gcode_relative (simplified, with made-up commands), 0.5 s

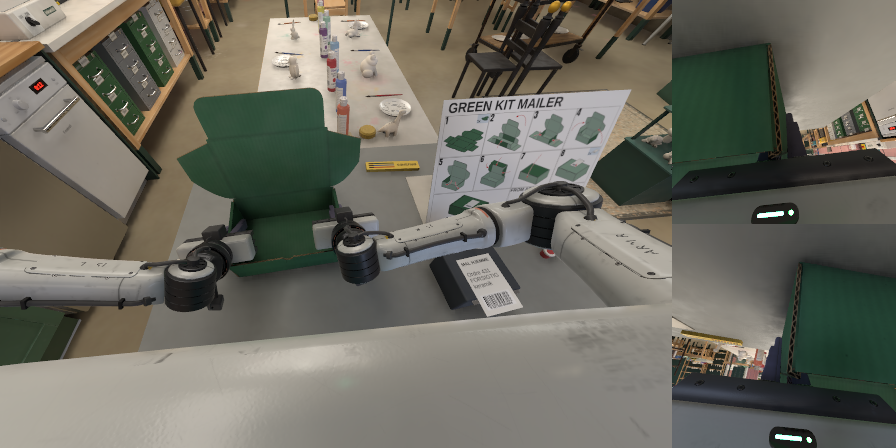R 488 -37 39, 81 6 -58, -8 100 -1, 9. L 466 212 34, 79 6 -60, -8 100 0, 9. Base. Head -5 57. Camera 137 -6 513, 54 -5 -84, -9 -100 0

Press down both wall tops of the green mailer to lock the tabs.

T1 G91 G1 X1.0 Y-0.1 Z-9.8 A0.0 B0.0 C0.0 S7.9
T2 G91 G1 X0.3 Y0.7 Z-9.3 A0.0 B0.0 C0.0 S7.9
